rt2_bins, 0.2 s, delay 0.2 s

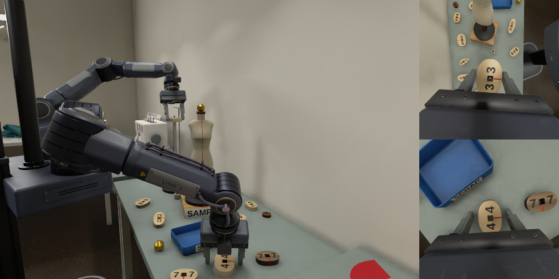R 207 -648 18, 27 22 -94, 63 -78 0, 72. L 483 -147 336, -15 -31 -94, -89 45 0, 58. Base. Camera -250 -1009 429, 73 66 -17, 67 -75 0

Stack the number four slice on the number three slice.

0 128 128 128 128 128 128 134 130 130 127 94 146 127 126 128 128 128
